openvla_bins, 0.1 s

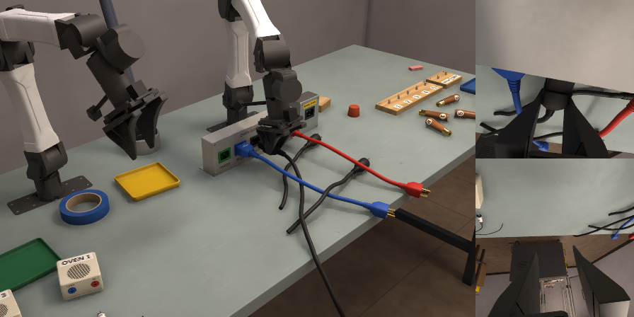R -195 -20 1063, 52 84 13, 51 -43 74, 52. L 92 -28 1379, 17 93 33, 75 -34 57, 33. Camera 713, -3 -87 -49

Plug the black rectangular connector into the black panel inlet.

128 128 128 128 128 128 177 127 129 130 129 128 129 79
